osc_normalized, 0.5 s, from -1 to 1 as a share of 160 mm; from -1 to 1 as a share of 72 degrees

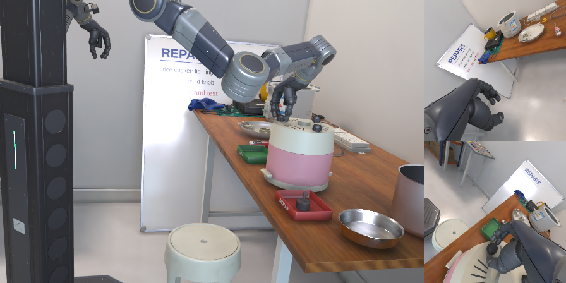R 433 -448 212, -1 -1 -100, 54 84 -1, 32, tips 15 23 125, 24 70 126, 6 70 125, -10 41 66, -21 39 59. L 386 310 314, 0 0 -100, -100 9 0, 23, tips 15 -28 124, 24 -66 126, 7 -66 125, -10 -40 66, -22 -39 60. Base. Camera -731 -883 460, 83 48 -28, 52 -85 9

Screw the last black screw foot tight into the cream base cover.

[0.009, -0.004, -0.023, 0.007, -0.004, 0.389, 0.34, 0.000, 0.000, 0.000, 0.000, 0.000, 0.000, 0.000, 0.000, 0.000, 0.000, 0.000, 0.000, 0.000, 0.000, 0.000, 0.000, 0.000, 0.000, 0.000, 0.000, 0.000, 0.51, 0.000, 0.000, 0.000, 0.000, 0.000, 0.000, 0.000, 0.000, 0.000, 0.000, 0.000, 0.000, 0.000, 0.000, 0.000, 0.000, 0.000, 0.000]
